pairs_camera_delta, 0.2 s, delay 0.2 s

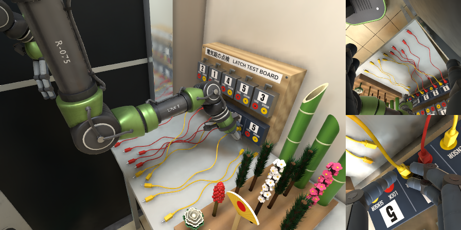R 247 53 757, 56 27 78, -22 -86 46, 16, tips 0 -18 145, 12 18 146, -12 12 144. L -344 -109 617, 21 75 62, 21 -66 72, 126, tips 0 75 145, 12 -74 147, -12 -74 147. Base. Camera 1370, 0 -83 -56

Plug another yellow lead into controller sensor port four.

R: position x=-13 y=+5 z=-2 rotation rx=-2.6 ry=+1.6 rz=-1.2 grip=+10 thumb thumb_x=+0 thumb_y=+0 thumb_z=+0 index index_x=+0 index_y=+0 index_z=+0 middle middle_x=+0 middle_y=+19 middle_z=+6 | L: position x=+1 y=+0 z=+1 | base forward=+0 left=+0 turn_left=+0.0
